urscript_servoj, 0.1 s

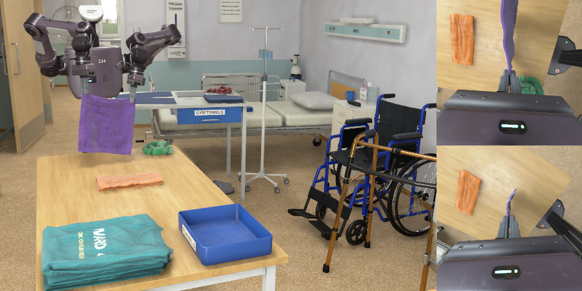R joints 137 12 -126 79 -73 44 29, 561 -96 1188, 11 0 -99, -85 -51 -9, 3. L joints 129 32 -118 95 -66 33 -111, 539 111 1134, 11 -23 -97, -99 -7 -9, 3. Torso joints 760. Base. Camera 2743 -273 1530, -90 33 -27, 35 94 0
servoj([2.3940, 0.2140, -2.2019, 1.3804, -1.2784, 0.7595, 0.5136]) # right
rq_move(249) # right
servoj([2.2532, 0.5638, -2.0561, 1.6497, -1.1454, 0.5683, -1.9456]) # left
rq_move(248) # left
set_torso([0.760])
set_base([0.000, 0.000, 0.0000])

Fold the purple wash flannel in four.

servoj([2.3746, 0.2366, -2.1694, 1.3851, -1.3005, 0.7212, 0.6634]) # right
rq_move(255) # right
servoj([2.2896, 0.5015, -2.0804, 1.5983, -1.1959, 0.5869, -1.9873]) # left
rq_move(254) # left
set_base([0.000, 0.000, 0.0001])
